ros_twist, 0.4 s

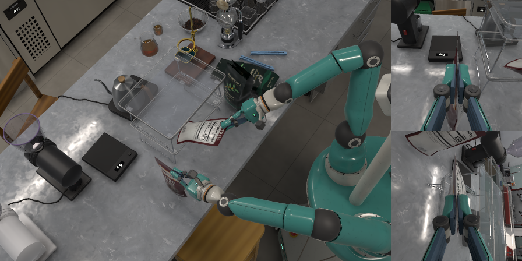R 516 -247 261, 90 15 -41, 44 -31 84, 2. L 713 -101 241, 67 -69 -28, -72 -70 1, 2. Camera 610 506 1572, 1 -50 -87, -99 12 -8

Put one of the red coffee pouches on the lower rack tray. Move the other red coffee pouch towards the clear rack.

right_twist: {linear: {x: 0.049, y: -0.031, z: -0.071}, angular: {x: -0.32, y: -0.26, z: -0.07}}
right_gripper: {position: 0.000}
left_twist: {linear: {x: -0.042, y: -0.019, z: -0.004}, angular: {x: -0.01, y: 0.00, z: -0.06}}
left_gripper: {position: 0.000}
